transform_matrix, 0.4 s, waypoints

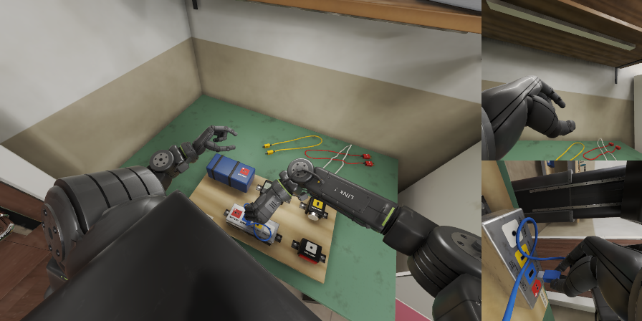R 271 159 104, -28 61 -74, -95 -31 11, 5, tips 11 24 105, 14 46 106, 6 38 53, -9 35 47, -18 35 43. L 375 307 240, 67 -68 -30, -67 -37 -64, 15, tips 13 -20 105, 13 -59 105, 6 -37 62, -8 -34 55, -18 -33 50. Base. Head 40 53. Camera 109 50 636, 46 39 -80, 65 -76 0
right matrix: 0.160 -0.945 -0.285 0.271 -0.732 -0.307 0.609 0.159 -0.663 0.111 -0.741 0.104; gripper: 0.005; thumb: 0.011 0.024 0.105; index: 0.014 0.046 0.106; middle: 0.006 0.038 0.053; ring: -0.009 0.035 0.047; little: -0.018 0.035 0.043
left matrix: -0.330 -0.669 0.666 0.375 -0.629 -0.370 -0.684 0.307 0.704 -0.644 -0.299 0.240; gripper: 0.015; thumb: 0.013 -0.020 0.105; index: 0.013 -0.059 0.105; middle: 0.006 -0.037 0.062; ring: -0.008 -0.034 0.055; little: -0.018 -0.033 0.050
base: 0.000 0.000 0.000
head: 0.703 0.928

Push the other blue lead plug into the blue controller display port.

right matrix: 0.055 -0.960 -0.275 0.271 -0.738 -0.224 0.636 0.158 -0.673 0.168 -0.721 0.100; gripper: 0.000; thumb: 0.014 0.048 0.096; index: 0.019 0.019 0.092; ring: -0.009 0.036 0.047
left matrix: -0.331 -0.670 0.665 0.375 -0.628 -0.370 -0.685 0.306 0.704 -0.644 -0.298 0.240; gripper: 0.014; index: 0.013 -0.058 0.105; middle: 0.005 -0.036 0.062; ring: -0.009 -0.034 0.056
